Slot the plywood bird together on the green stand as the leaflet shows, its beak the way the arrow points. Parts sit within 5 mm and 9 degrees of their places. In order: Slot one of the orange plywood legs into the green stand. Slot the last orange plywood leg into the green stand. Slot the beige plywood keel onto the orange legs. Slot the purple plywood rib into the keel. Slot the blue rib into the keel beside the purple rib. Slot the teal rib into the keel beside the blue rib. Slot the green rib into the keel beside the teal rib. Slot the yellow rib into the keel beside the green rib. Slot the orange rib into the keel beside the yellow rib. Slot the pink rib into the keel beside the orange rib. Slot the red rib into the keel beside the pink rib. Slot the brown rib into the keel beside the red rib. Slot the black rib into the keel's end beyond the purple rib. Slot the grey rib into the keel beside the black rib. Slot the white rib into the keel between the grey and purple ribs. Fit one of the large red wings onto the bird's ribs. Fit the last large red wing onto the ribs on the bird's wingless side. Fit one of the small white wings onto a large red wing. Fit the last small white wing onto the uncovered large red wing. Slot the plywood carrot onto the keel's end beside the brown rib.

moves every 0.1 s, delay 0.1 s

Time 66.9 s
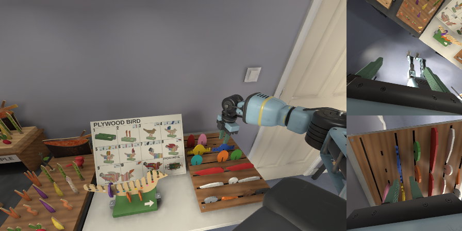C532 R566625386500600500524500403028e603556321 L399537252500600500588500548110e387493176 E472532

R520513510500507500500
R511512505500503500500
R504509502
R501505501
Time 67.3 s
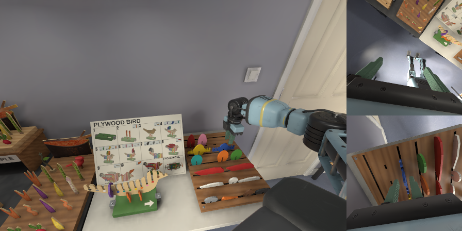C532 R574630390500600499515499401028e602558321 L399537252500600500588500548110e387493176 E472532

R500503500
hold
R500501500
hold
hold
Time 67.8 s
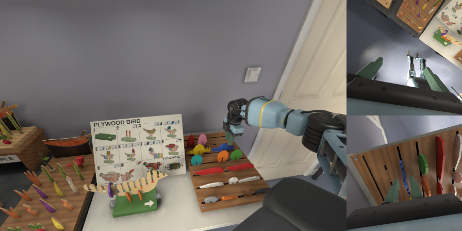C532 R574631390500600499515499401028e602558321 L399537252500600500588500548110e387493176 E472532

hold
R499506500
R499513501501501500500
R500517501
R500516501
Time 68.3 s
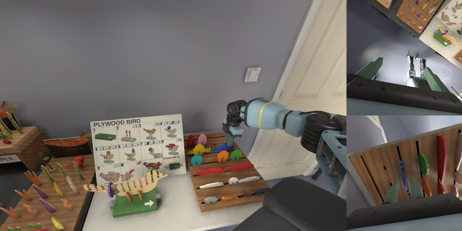C532 R574634391500600500515500401028e601559322 L399537252500600500588500548110e387493176 E472532

R499512500
R499508500
R501505500
R501503500
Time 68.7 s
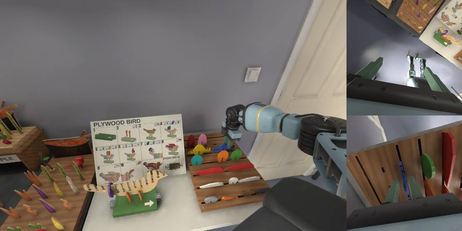C532 R573639391500600500515500401028e600562322 L399537252500600500588500548110e387493176 E472532

R500501500
hold
R500500500500499500472
hold
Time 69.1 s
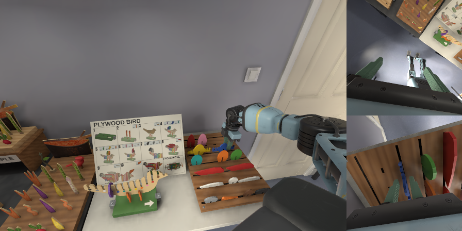C532 R574640391500600500515500401028e600562322 L399537252500600500588500548110e387493176 E472532

R500500500500500500500
hold
hold
hold
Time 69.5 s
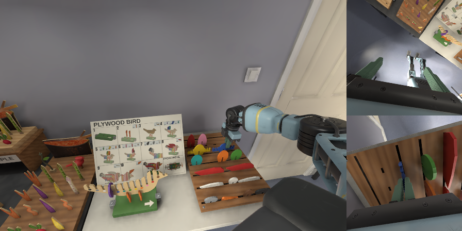C532 R574640391500600500515500401005e600562322 L399537252500600500588500548110e387493176 E472532

R500499500
R500494500
R500488500
R500483500
R499480499
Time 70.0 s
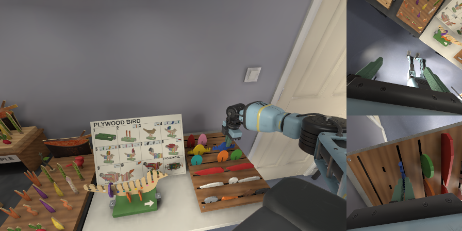C532 R574637391500600500515500401005e600561322 L399537252500600500588500548110e387493176 E472532

R496471498500499500500
R492462496500497500500
R483457491500494500500
R473458486499490500500
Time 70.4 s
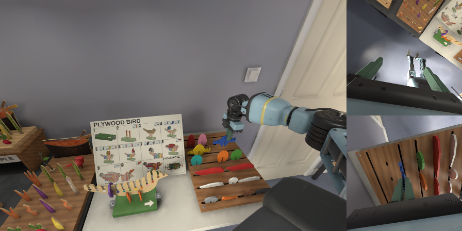C532 R571623389500600501518501402005e603557321 L399537252500600500588500548110e387493176 E472532

R463464482499487500500e498486502
R457473479500485500500
R453481477500484500500
R452487475500483500500
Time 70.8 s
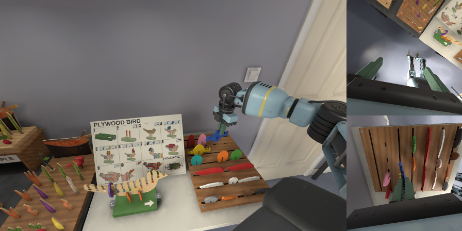C532 R554609381500600501538501407005e603551321 L399537252500600500588500548110e387493176 E472532

R450490475500482500500
R450492475499482500500
R450493475499483500500
R450492475500483500500e475495512
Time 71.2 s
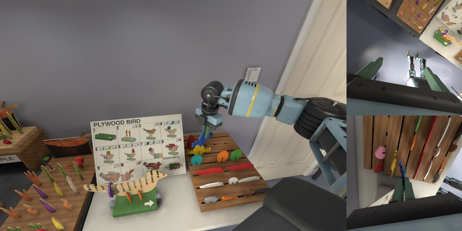C532 R533605370500600500561500421005e596551325 L399537252500600500588501548110e387493176 E472532

R450491475500482500500e472494512
R450492475500482500500e469495512
R450493475500482500500
R450492475500483500500
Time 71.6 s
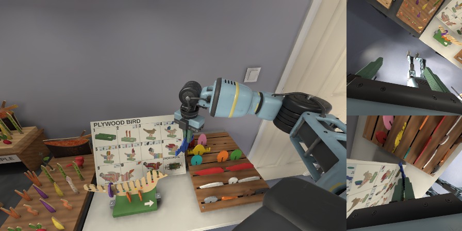C532 R511601359500600501580500440005e584549330 L399537252500600500588501548110e387493176 E472532

R450491475499483501500
R451492474499482501500
R451493475500482500500
R450492475500483500500e455493503
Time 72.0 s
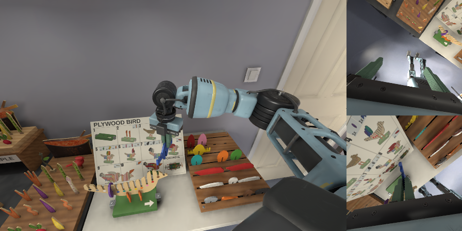C532 R489598348500600500593500463005e567548334 L399537252500600500588501548110e387493176 E472532

R450492475500483500500e454492500
R450492475500482501500
R450494475500482501500
R451498475500483500500
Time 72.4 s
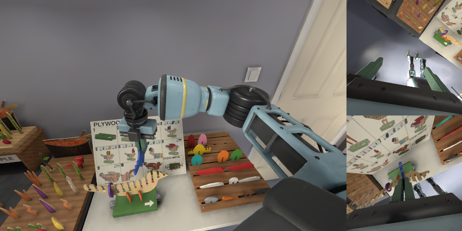C532 R468594337500600500599500489005e547545334 L399536252500600500588501548110e388493176 E472532

R454504476500484500500
R460510479500485501500
R472516486500490501500
R483519492500494500500
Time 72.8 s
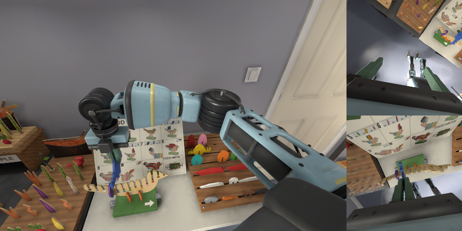C532 R449597327500600500599500512005e528545329 L399537252500600500588500548110e388493176 E472532

R493518497
R498514499
R500509500
R500505500
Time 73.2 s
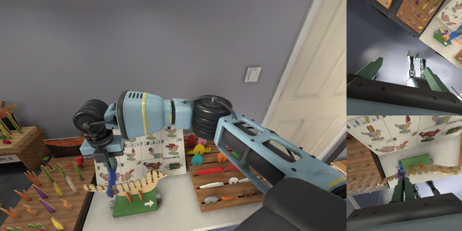C532 R446603326500600500599500516005e523549327 L399536252500600500588500548110e387493176 E472532

R500503500
hold
hold
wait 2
R500506500
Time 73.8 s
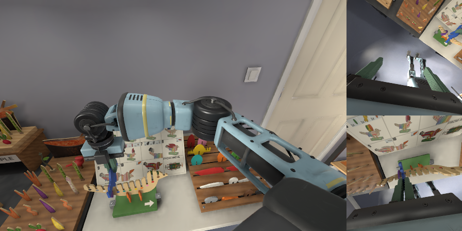C532 R446605326500600500599500516005e523550327 L399536252500600500588500548110e387493176 E472532

R500513500
R500517500
R500517501
R500516500
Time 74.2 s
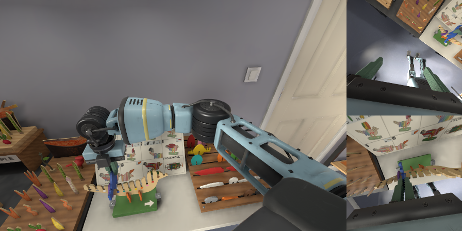C532 R446609326500600500599500516005e523552327 L399537252500600500588500548110e387493176 E472532

R500514500
R500511500
R500510500
R500511500
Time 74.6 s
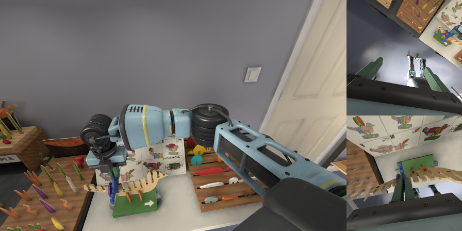C532 R446615326500600500599500516005e523556327 L399536252500600500588500548110e387493176 E472532

R500513500
R500514500
R500514500
R500511499
